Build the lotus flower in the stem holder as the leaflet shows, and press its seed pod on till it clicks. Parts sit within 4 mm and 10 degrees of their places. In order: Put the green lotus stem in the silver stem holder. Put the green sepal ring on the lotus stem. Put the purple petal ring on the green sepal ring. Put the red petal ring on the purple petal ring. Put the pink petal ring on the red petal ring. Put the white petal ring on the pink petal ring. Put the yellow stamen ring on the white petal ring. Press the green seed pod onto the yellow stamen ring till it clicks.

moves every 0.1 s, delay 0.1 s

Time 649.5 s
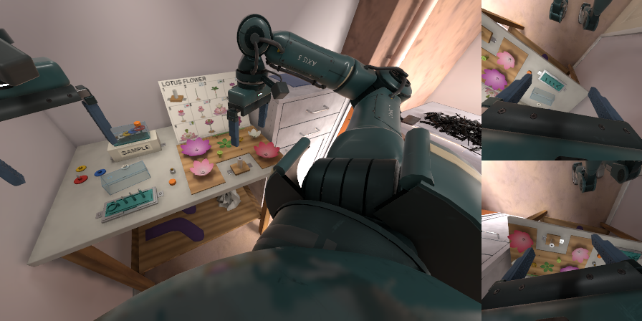C543 R508564345500600499437500422110e578534341 L434544298500600501437500422110e408501228 E449543

hold
R500497500 L500497500
R500490500e500491500 L500490500e500491500
R500482500e500482500 L500481500e500482500
R500477500e500477500 L500476500e500477500
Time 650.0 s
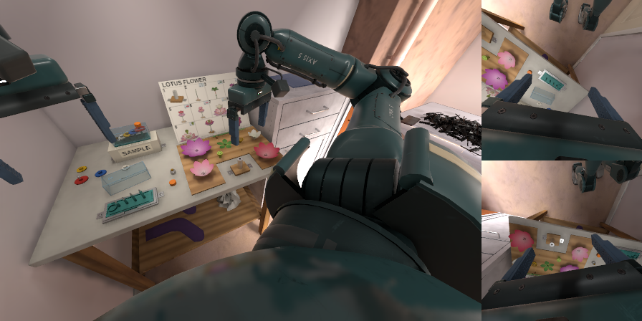C543 R508563345500600499437500422110e578534341 L434543298500600501437500422110e408501228 E449543

R500477500e500477500 L500478500e500478500
R500481500e500480500 L500482500e499479500
R500489500e501487500 L500489500e499486500
hold
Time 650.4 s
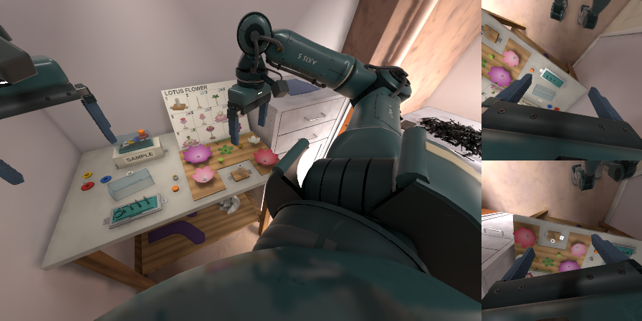C543 R508564345501600499437500422110e578535341 L434545298500600501437500423110e408501228 E449543

hold
hold
hold
R500499500
hold
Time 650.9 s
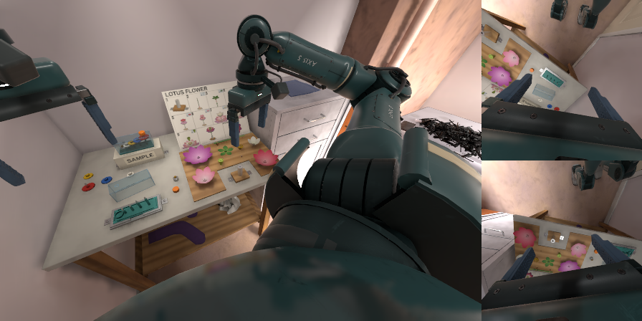C543 R508564345500600499437500422110e578535341 L434544298500600501437500423110e408501228 E449543

B500497499
B501494497
B502491495
B502489494
B502486493
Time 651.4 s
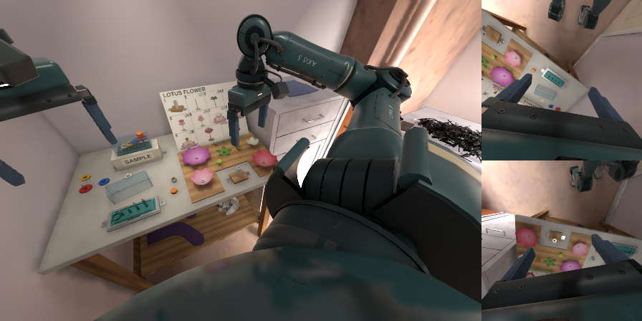C543 R508564345500600499437500422110e578535342 L434544298500600501437500423110e408501229 E449543

B503483492
B504480490
B504477489
B504475488
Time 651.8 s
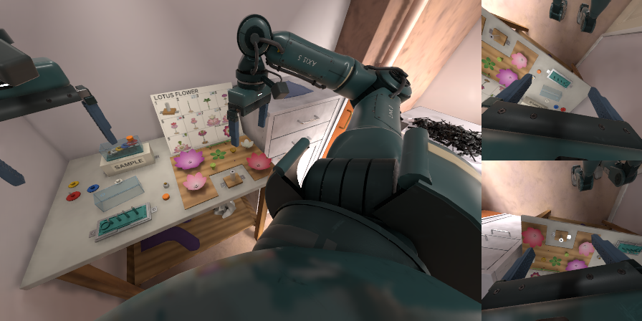C543 R508564345500600500437500422110e579535342 L434544298500600501437500423110e409501230 E449543

B504474487
B505472485
B505469484
B505467484
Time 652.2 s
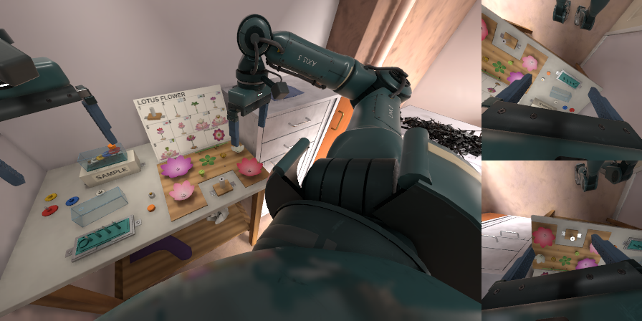C543 R508564345500600499437500422110e578535341 L434544298500600501437500423110e408501228 E449543

B506465483
B506464482
B506463482
B506462481
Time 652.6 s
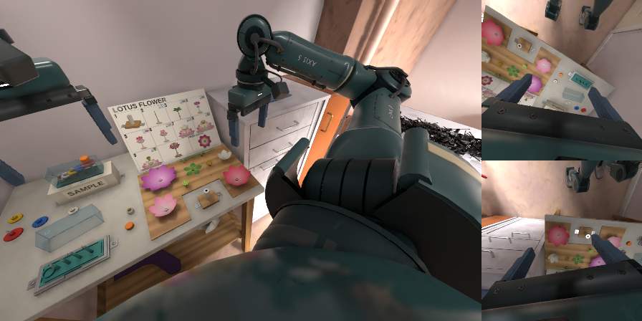C543 R508564345500600499437500422110e580535343 L434544298500600501437500423110e409501231 E449543

B506461480
B506460480
B507460480
B507459480
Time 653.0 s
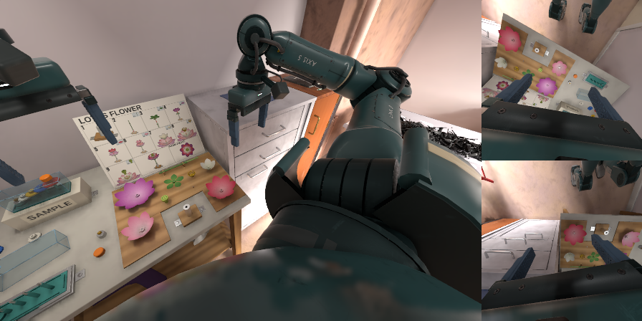C543 R508564345500600499437500422110e580535342 L434544298500600500437500423110e409501231 E449543

B507458479
B506459480
B506459480
B506460480
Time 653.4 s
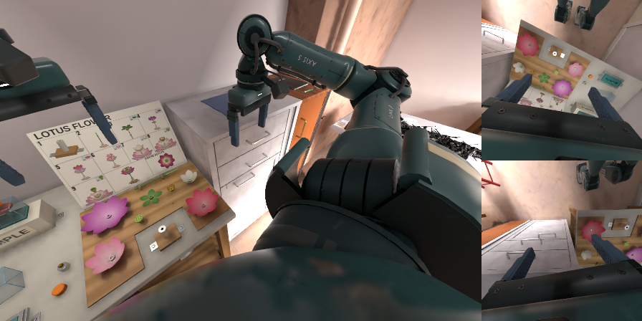C543 R508564345500600499437500422110e578535341 L434544298500600501437500423110e408501228 E449543

B507461480
B507461480
B506462481
B506463482
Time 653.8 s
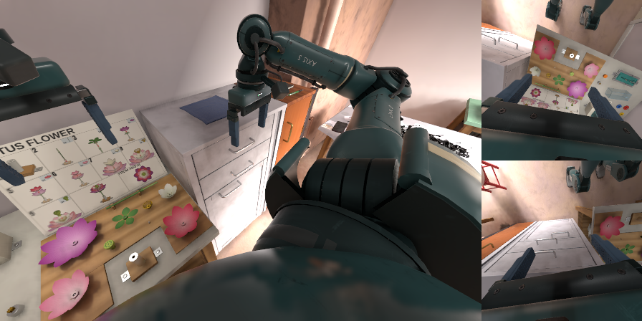C543 R508564345500600499437500422110e578535341 L434544298500600501437500423110e408501228 E449543

B505466483
B505468484
B505469485
B505470485
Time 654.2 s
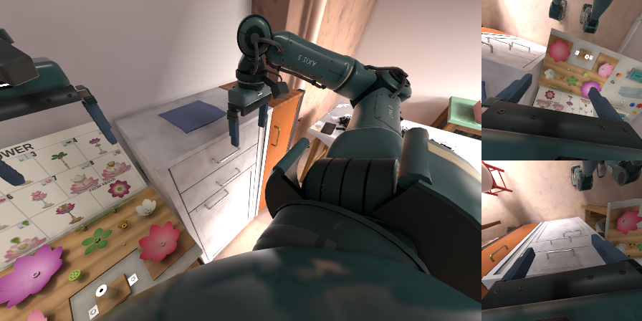C543 R508564345500600499437500422110e579535342 L434544298500600501437500422110e409501230 E449543

B505472486
B504475488
B504478489
B503480490
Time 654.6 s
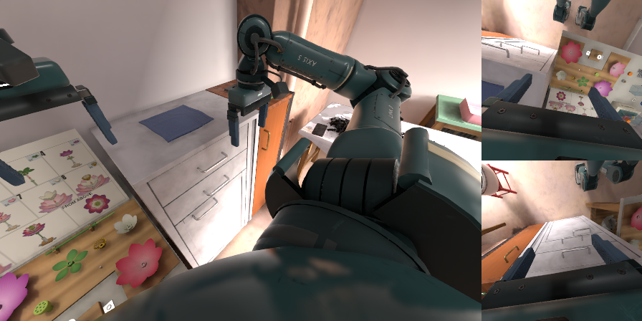C543 R508564345500600499437500422110e579535342 L434544298500600500437500423110e409501229 E449543

B503482491
B503485492
B502488494
B502491495
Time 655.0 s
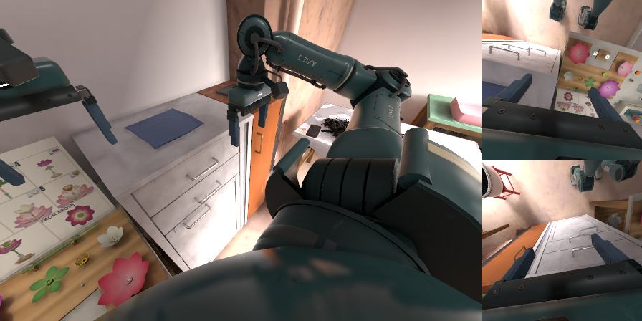C543 R508564345500600499437500422110e578535341 L434544298500600500437500423110e408501228 E449543

B501493497
hold
hold
hold
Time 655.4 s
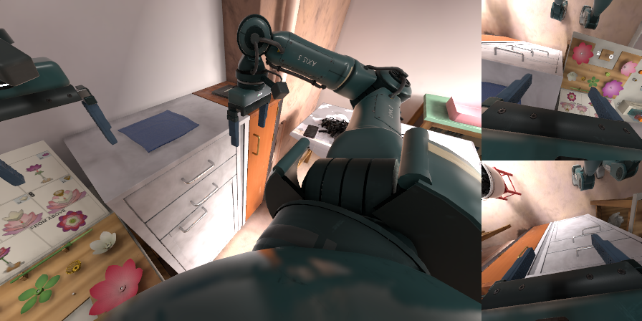C543 R508564345500600499437500422110e578535341 L434544298500600500437500423110e408501228 E449543

hold
hold
E501500
E512501
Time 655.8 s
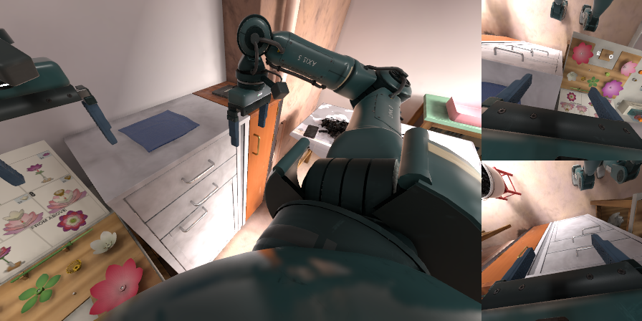C543 R508564345500600499437500422110e578535341 L434544298500600501437500423110e408501228 E449543

E535503
E566505
E599507
E626509
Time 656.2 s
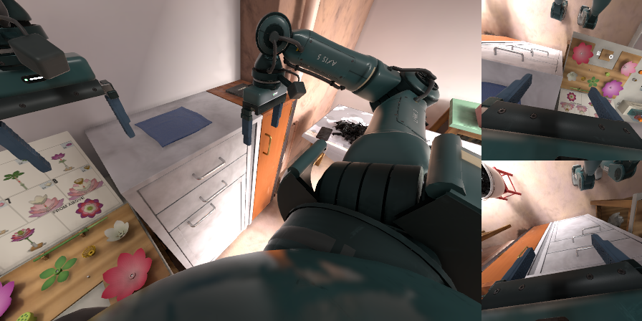C544 R533563341500600499422500438110e601534322 L451544312500600501421500438110e410501249 E462544

E647511
E658512
E660513
E654512
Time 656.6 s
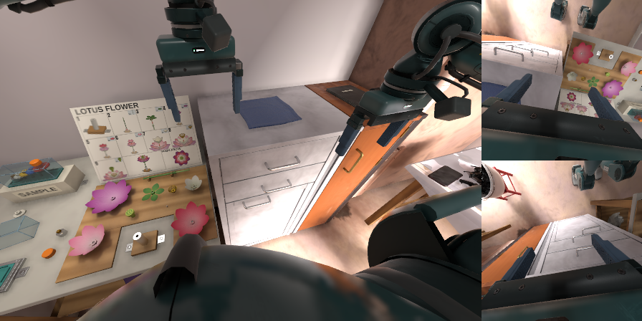C547 R594562301500600499400500497110e636533245 L510543327500600501400500498110e440500301 E499547

E637511
E612508
E581506
E547503
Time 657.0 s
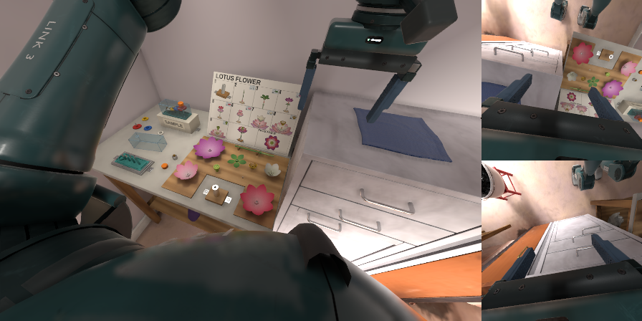C549 R617562250500600499410500544110e628532181 L555542312500600500411500545110e481499322 E527549

hold
hold
hold
hold
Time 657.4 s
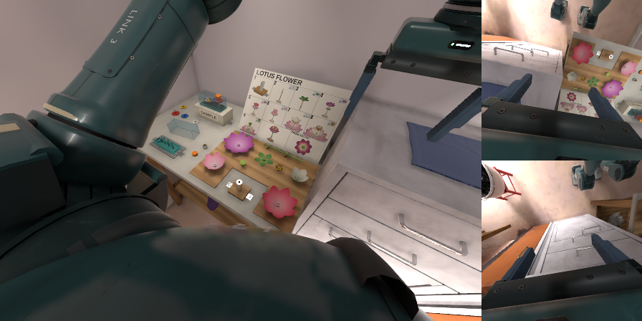C549 R618561237499600499416500554110e621532167 L564542306501600500417500555110e491499324 E534549

hold
hold
R493500507500499500500 L499507507501496500460
R485500516500498500500 L498514515502492500460
R476500525500497500500 L497523523503487500460
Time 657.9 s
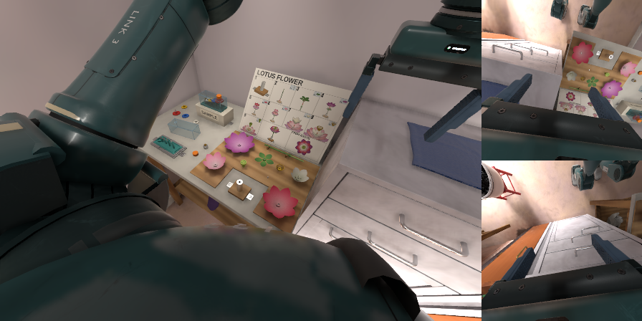C549 R614561241500600499415500553110e622529169 L563546310500600502412499548096e490500326 E534549

R470500530500496500500 L497528528505484500460
R467500533500495500500 L497531531505483500460
R465501536500495501500 L497531532505482499460
R465501537501495501500 L496532532505482499460
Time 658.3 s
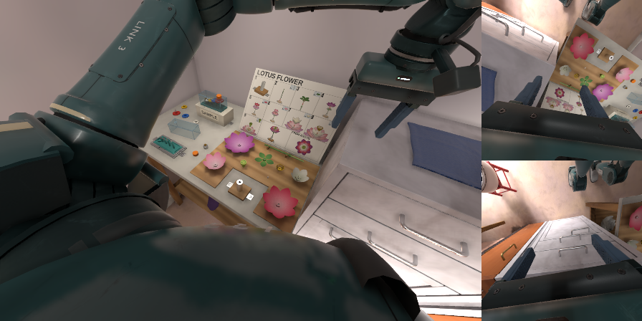C549 R602561253500600499412501548110e624514183 L562557321500600508404497528065e488504329 E534549

R465500537501495501500 L496532532506482500460
R465500536501495500500 L496531531505482500464
R465500536501495500500e491474548 L497531532505482500500e500509504
R467500535501495501500e488477546 L496532533505482500500
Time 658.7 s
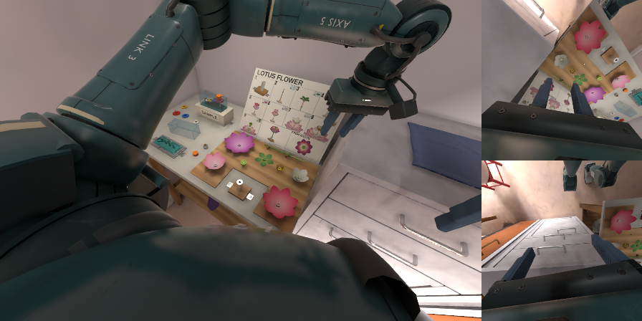C549 R587561269500600500409501541110e622502203 L560571334496599515400496501029e488509332 E534549

R470500532500496501500 L496531532506482499500
R478500524500497500500 L496531531506482499500
R485500516501498500500 L496531531506482500500
R492499508 L496532531505482500500
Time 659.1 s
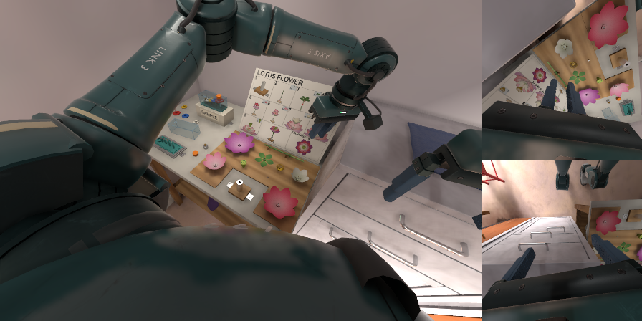C549 R577562279500600499407501537110e617497217 L559584348492597521403497474020e490515333 E534549

L496531530505482499500
R500500501 L495532530506482499500
L495532529506482500500
L494533527505483500500
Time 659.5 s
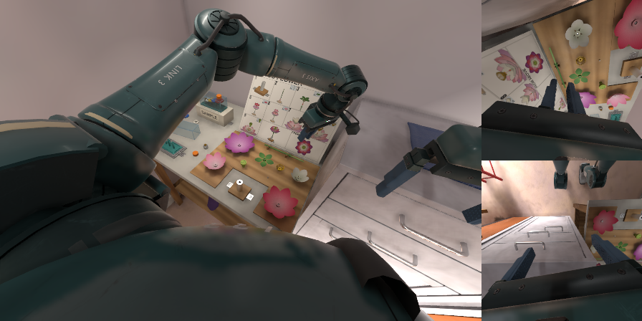C549 R576561280500600500407500537110e617497218 L557598361486596526414501449020e493524334 E534549

L492534524505482500500
L491535522506482500500
L491537520506482499500
L490536516505483499500
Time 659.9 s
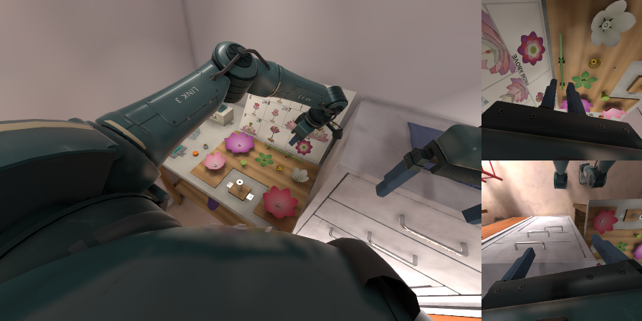C549 R577561280500600500407500537110e617497218 L553613370479594528430506429020e498535333 E534549

L490534513505485500500
L492527510504488500500
L495517505502493500500
L497509503501496500500
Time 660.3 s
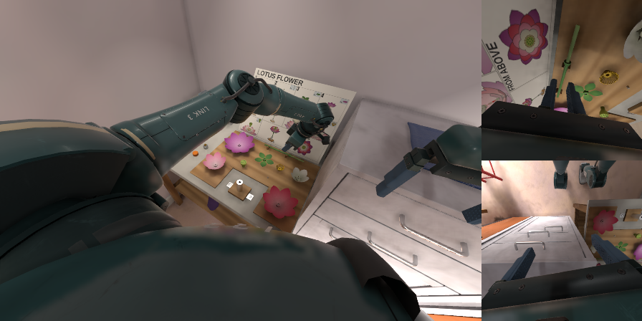C549 R577561280500600500407500537110e617497218 L550624375474592528444509418020e501545330 E534549

L499504501501498500500
hold
hold
hold
L497507501500501499500
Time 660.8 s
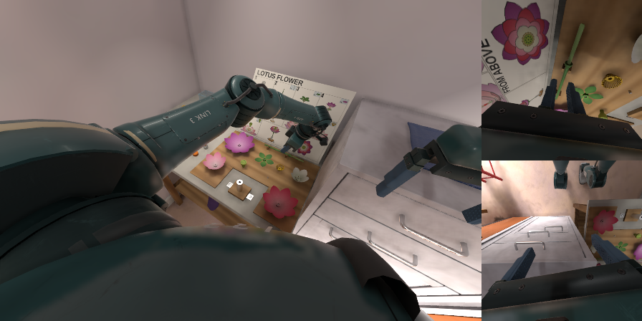C549 R577561280500600500407500537110e617497218 L549625375474592529446510417020e501545330 E534549

L495515502
L495517503500501500500
L497512503
L498507502
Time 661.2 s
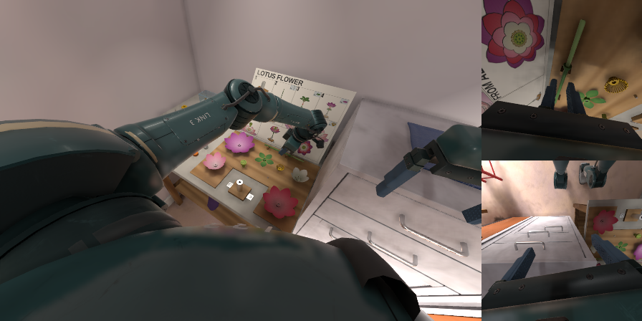C549 R577561280500600500407500537110e617497218 L548631376474592529445510417020e500549330 E534549

hold
hold
L500500500500500500480
hold
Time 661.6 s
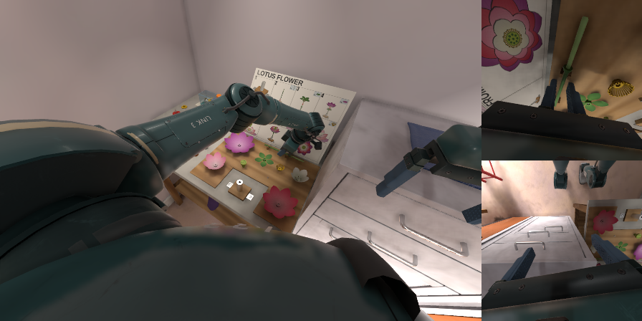C549 R577561280500600500407500537110e617497218 L547632376474592529444510418019e500549330 E534549

hold
hold
hold
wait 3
L500488499
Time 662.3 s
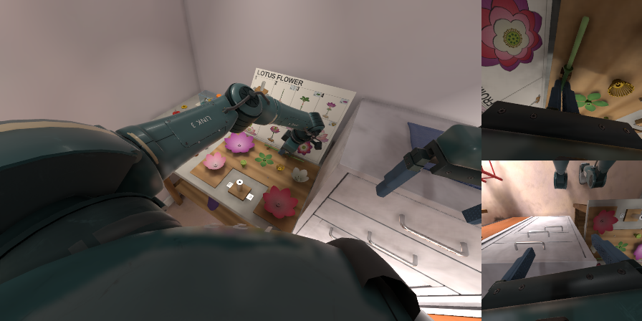C549 R577561280500600500407500537110e617497218 L547632376474592529444510418005e500549330 E534549

L498477498499500499500
L495473495496500496500
L492476491493501492500
L489477488490501488500
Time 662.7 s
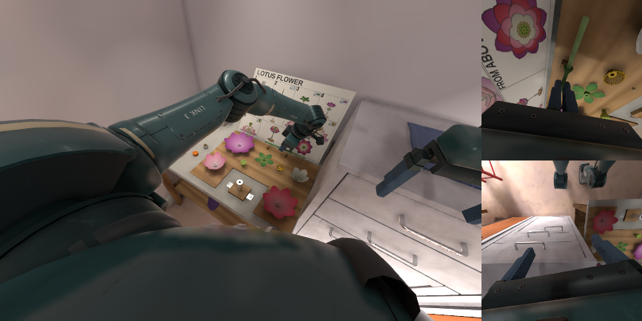C549 R577562280500600500407500537110e617497218 L546623375478594526444510417005e492540336 E534549

L487477484488501486500e452473518
L485476483487501485500
L485475482487502485500
L485476482487502485500
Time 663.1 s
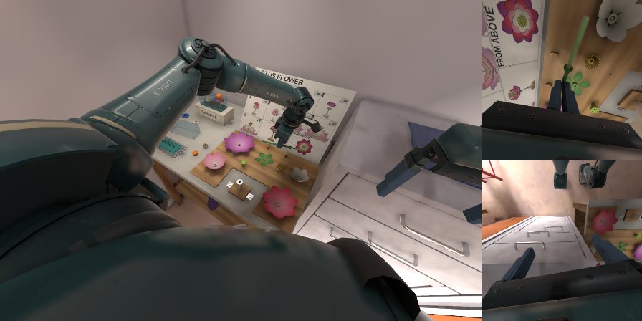C549 R577561280500600500407500537110e617496218 L540611367501600508444508417005e471530342 E534549

L484478481487502485500
L483480481487501485500
L482483480487501485500
L482485480487502485500
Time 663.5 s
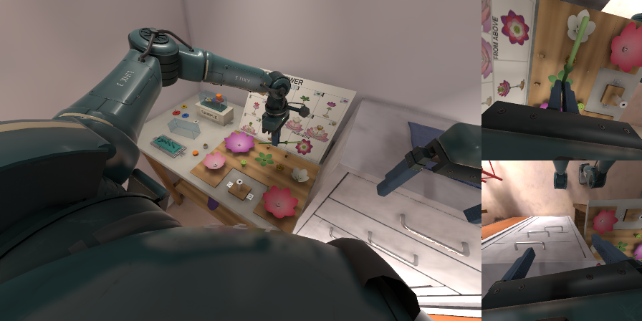C549 R577561280500600500407500537110e617496218 L533603359523597490444505417005e450530343 E534549

L481488479487502485500
L480490479487502485500
L480492479487502485500
L480494480487502485500
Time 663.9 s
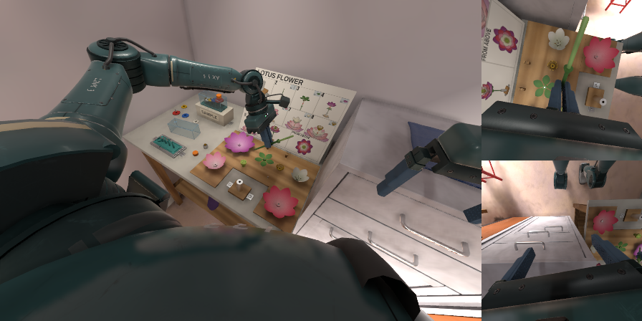C549 R577561280500600500407500537110e617496218 L525598350543586473442503418005e432535340 E534549

L479496479487502485500
L478497478488502485500
L477498477487501484500
L476499477487501485500
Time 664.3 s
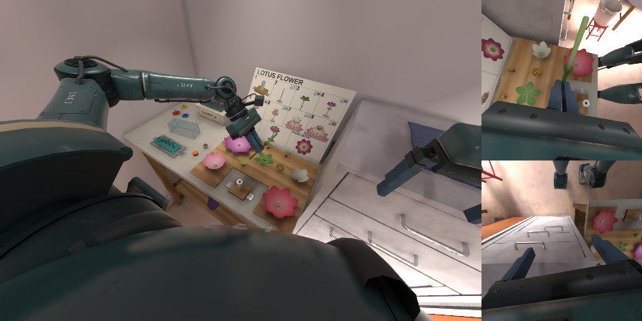C549 R577561280500600500407500537110e617496218 L517597342558571459441502419005e416541332 E534549

L476500478488502485500
L476500478488502485500
L478500480489502487500
L483500485491502490500
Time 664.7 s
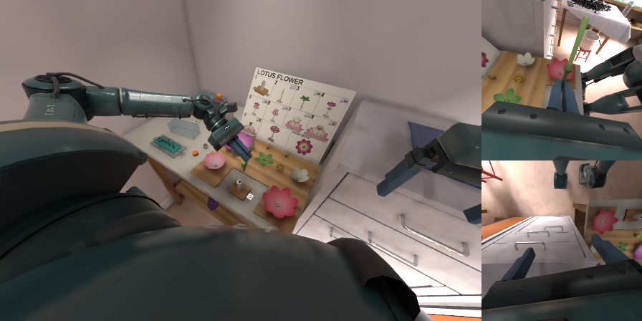C549 R577561280500600500407500537110e617496218 L505596332571546446439500421005e406544325 E534549

L489500490494501493500
L494500495497501496500
L497500497
hold
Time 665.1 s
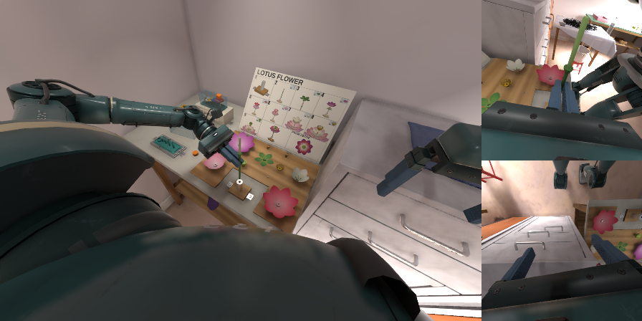C549 R577561280500600500407500537110e617496218 L502596329573538443438500422005e404545323 E534549

hold
hold
L500500500
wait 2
L500504498
L501508497e502499502
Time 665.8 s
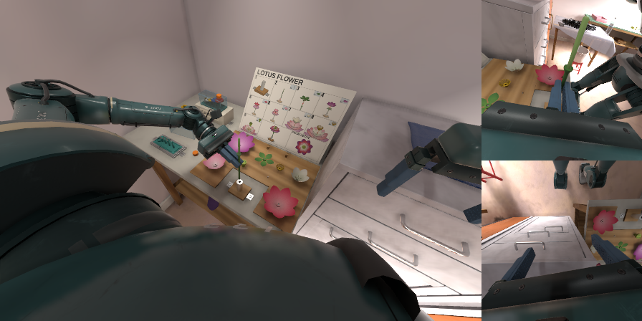C549 R577561280500600500407500537110e617496218 L502597329573538443438500422005e404545323 E534549

L501509498e503498503
L500508500
L499508500
L500507500
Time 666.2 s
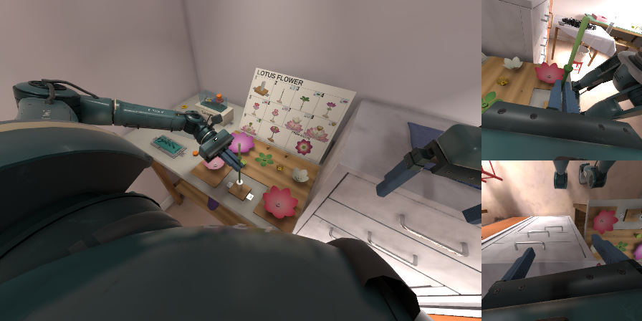C549 R577561280500600500407500537110e617497218 L502601328573538443438500422005e406545324 E534549

L500504500
hold
hold
L500509500
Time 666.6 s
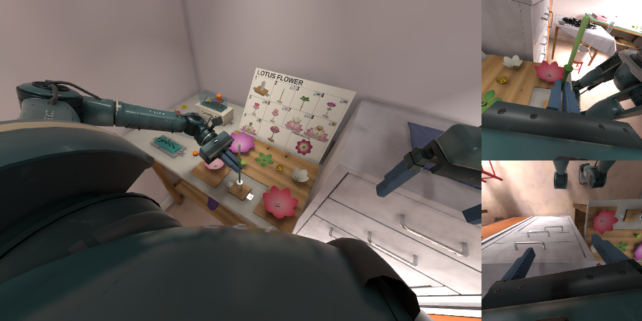C549 R577561280500600500407500537110e617497218 L502602328573538443438500422005e406545324 E534549

L500518500
R500500500 L500522500
L500520500
L500516500
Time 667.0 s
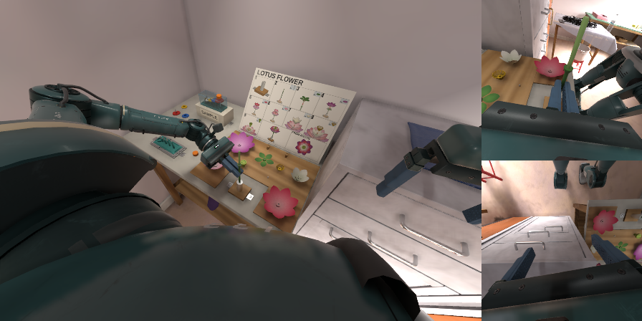C549 R577561280500600500407500537110e617497218 L502611328573538442438500422005e409548326 E534549

L500511500
hold
L500503500
hold
hold
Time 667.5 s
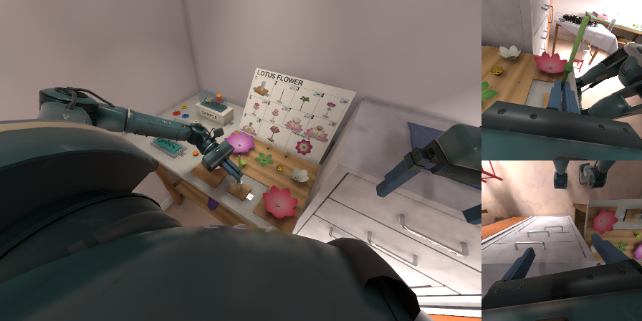C549 R577561280500600500407500537110e617497218 L502612328573537442438500422005e409550327 E534549

L500503500500500500517
hold
L500500500
hold
